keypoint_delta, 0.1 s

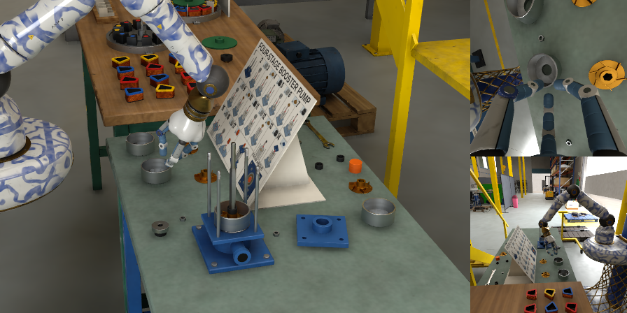R -143 884 1657, -41 88 23, 76 47 -44, 20, tips 0 -18 147, 16 9 146, -16 9 147. Base. Camera 958, 1 47 88, 100 -2 0

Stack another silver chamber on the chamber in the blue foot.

R500504500496497503503501499t500500500i500500500m500500500
